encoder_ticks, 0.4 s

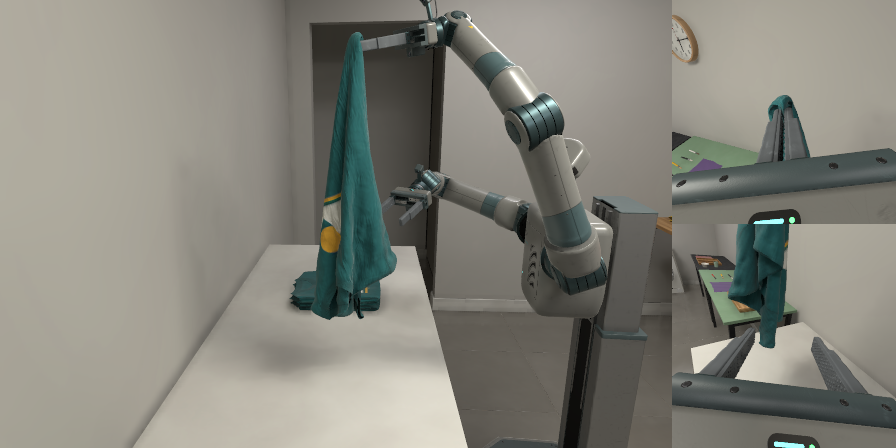R joints 101 49 -78 131 -114 38 -136, 564 -6 429, 49 82 -30, 86 -52 0, 90. L joints 157 19 -102 64 67 -92 55, 625 267 917, 86 48 -18, 49 -87 0, 4. Torso joints 656. Base. Camera 519 1470 819, 14 -95 -27, -99 -14 -1
3196,2602,1164,3534,755,2477,501,90,3833,2269,887,2780,2814,998,2676,4,656,0,0,2048

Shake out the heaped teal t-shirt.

3201,2578,1166,3518,774,2460,486,95,3823,2196,825,2687,2777,942,2693,0,656,0,0,2048
